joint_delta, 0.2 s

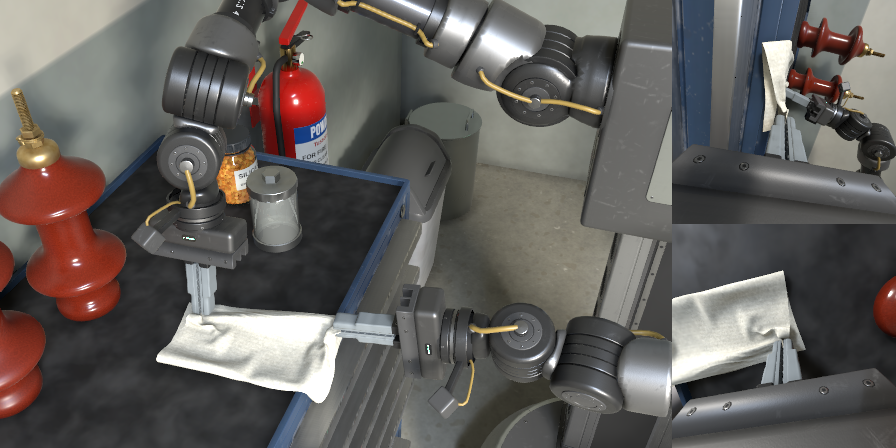R joints -5 114 -13 106 -53 14 -72, 399 -612 18, 21 1 -98, 7 -100 0, 2. L joints 65 -21 -96 74 1 -12 -22, 386 -421 28, 8 -99 -12, 1 -12 99, 2. Torso joints 706. Camera 934 -201 656, -72 -30 -62, -35 93 -4

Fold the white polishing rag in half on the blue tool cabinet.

R501500498498500501498498 L501501502503499495501498
